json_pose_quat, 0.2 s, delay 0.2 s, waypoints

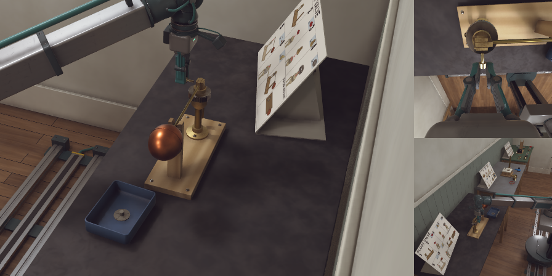R 682 546 188, 0 0 -100, 0 -100 0, 11. Camera 1102 -753 1092, -20 75 -63, 95 30 5
{"arm": {"position": [0.682, 0.546, 0.188], "rotation": [0.002, 1.000, -0.001, 0.000], "gripper": 0.011}}

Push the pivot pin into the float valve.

{"arm": {"position": [0.689, 0.546, 0.188], "rotation": [0.002, 1.000, -0.001, 0.001], "gripper": 0.000}}
